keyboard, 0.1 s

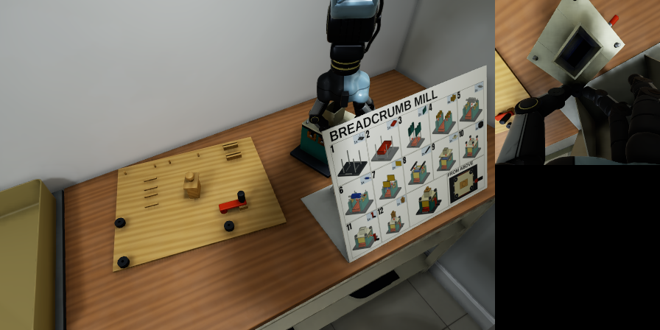R 194 507 564, 6 100 0, 99 -6 -15, 18, tips 0 -22 175, 30 98 175, 0 19 177, -30 95 176. Base. Camera 653, -6 74 67, 100 8 0

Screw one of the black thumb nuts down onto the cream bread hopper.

> e4 x15 index 0 -1 0
